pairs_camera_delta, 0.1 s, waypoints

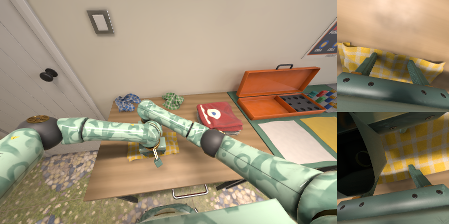R -89 138 619, 1 72 69, -99 11 -10, 76. L -70 203 561, -2 61 79, -99 11 -10, 76. Base. Head -8 48. Camera 1349, 0 -67 -74

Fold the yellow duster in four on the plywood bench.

R: position x=-1 y=+2 z=+2 rotation rx=-0.7 ry=+0.4 rz=-0.3 | L: position x=+0 y=+1 z=+2 | base forward=+0 left=+0 turn_left=+0.0 | head pan=-0.6 tilt=+0.6
